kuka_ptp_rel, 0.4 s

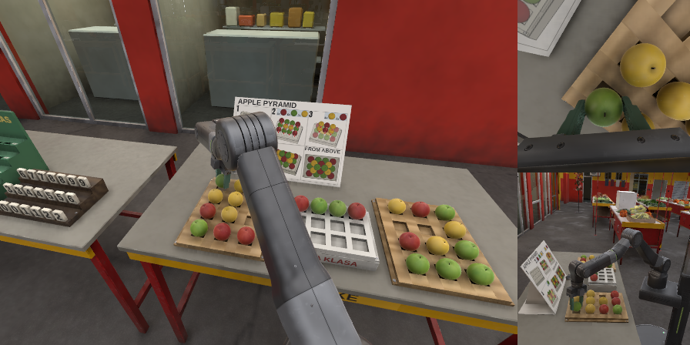R joints -60 62 41 7 72 80, 452 598 33, -5 12 -99, -38 -92 -9, 55. Torso joints 439. Base. Camera -96 53 626, 67 45 -59, 56 -83 0

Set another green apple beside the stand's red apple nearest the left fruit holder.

PTP_REL {A1 1.68, A2 -9.15, A3 8.44, A4 -1.14, A5 1.39, A6 -1.26}
GRIP(51.9)
